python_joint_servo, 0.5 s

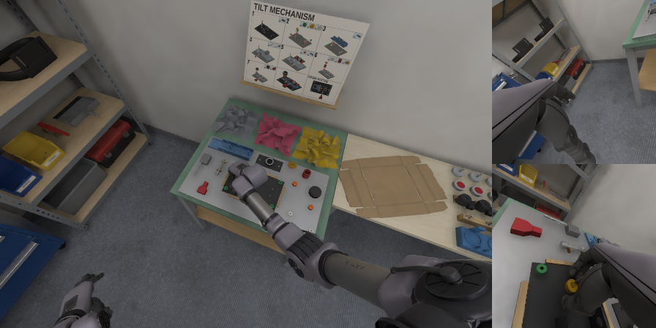R joints 18 -2 61 -3 -41 2, 582 -250 795, 2 0 -100, 100 0 2, 36, tips 15 19 124, 23 70 126, 5 70 125, -11 41 66, -27 38 59. L joints -5 14 106 11 -63 4, 456 339 889, 0 0 -100, -100 0 0, 96, tips 15 12 123, 26 -105 124, 5 -106 125, -16 -106 122, -40 -102 103. Torso joints 571. Base. Head -36 60. Camera 214 -39 1668, 41 -29 -87, -58 -81 0
right.servo_j([0.312, -0.040, 1.064, -0.061, -0.708, 0.031])
right.gripper.move(0.036)
right.move_thumb(0.015, 0.019, 0.124)
right.move_index(0.023, 0.070, 0.126)
right.move_middle(0.005, 0.070, 0.125)
right.move_ring(-0.011, 0.041, 0.066)
right.move_little(-0.027, 0.038, 0.059)
left.servo_j([-0.095, 0.238, 1.843, 0.197, -1.096, 0.071])
left.gripper.move(0.096)
left.move_thumb(0.015, 0.012, 0.123)
left.move_index(0.026, -0.105, 0.124)
left.move_middle(0.005, -0.106, 0.125)
left.move_ring(-0.016, -0.106, 0.122)
left.move_little(-0.040, -0.102, 0.103)
torso.move(0.571)
base.move(0.000, 0.000, 0.000)
head.move(-0.620, 1.049)

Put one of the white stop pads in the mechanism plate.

right.servo_j([0.252, -0.042, 1.385, -0.049, -0.968, 0.010])
right.gripper.move(0.028)
right.move_thumb(0.015, 0.024, 0.125)
right.move_index(0.022, 0.069, 0.125)
right.move_middle(0.005, 0.069, 0.125)
right.move_ring(-0.011, 0.040, 0.066)
right.move_little(-0.027, 0.037, 0.059)
head.move(-0.618, 1.049)
